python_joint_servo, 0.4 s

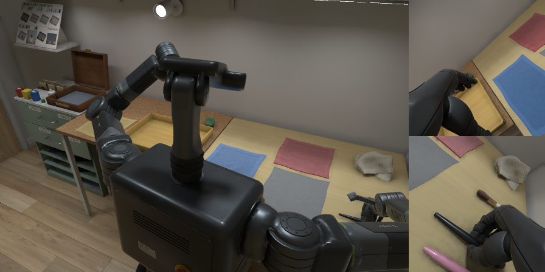R joints 86 55 -113 74 80 -25 21, 586 -383 765, 0 0 -100, 99 15 0, 10, tips 16 34 124, 21 60 125, 4 58 125, -13 57 121, -28 56 109. L joints 87 60 -45 109 73 -101 39, 472 311 1134, 0 0 -100, -100 0 0, 96, tips 15 12 123, 21 -106 124, 4 -106 125, -13 -107 122, -28 -104 102. Torso joints 268. Base. Camera -337 -272 1602, 71 46 -54, 54 -84 -1
right.servo_j([1.493, 0.955, -1.973, 1.287, 1.388, -0.429, 0.371])
right.gripper.move(0.010)
right.move_thumb(0.016, 0.034, 0.124)
right.move_index(0.021, 0.060, 0.125)
right.move_middle(0.004, 0.058, 0.125)
right.move_ring(-0.013, 0.057, 0.121)
right.move_little(-0.028, 0.056, 0.109)
left.servo_j([1.520, 1.049, -0.789, 1.905, 1.267, -1.767, 0.684])
left.gripper.move(0.096)
left.move_thumb(0.015, 0.012, 0.123)
left.move_index(0.021, -0.106, 0.124)
left.move_middle(0.004, -0.106, 0.125)
left.move_ring(-0.013, -0.107, 0.122)
left.move_little(-0.028, -0.104, 0.102)
torso.move(0.268)
base.move(0.000, 0.000, 0.000)

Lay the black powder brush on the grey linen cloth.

right.servo_j([1.504, 0.963, -1.970, 1.298, 1.390, -0.442, 0.369])
right.gripper.move(0.000)
right.move_thumb(0.016, 0.045, 0.121)
right.move_index(0.021, 0.053, 0.123)
right.move_middle(0.004, 0.055, 0.124)
right.move_ring(-0.013, 0.055, 0.121)
